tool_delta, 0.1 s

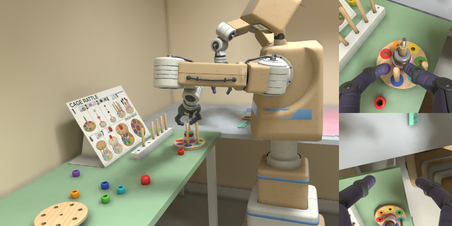R 246 294 1563, 0 100 0, 79 0 -61, 60, tips 0 -38 146, 0 38 146. L 50 371 1288, -9 71 70, 99 0 13, 22, tips 0 19 146, 0 -19 146. Base. Camera 495, -2 24 97, 100 7 0

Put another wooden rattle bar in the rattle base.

R500500500500500500501t500500500i500500500 L540484487500500500501t500500500i500500500 B500500500
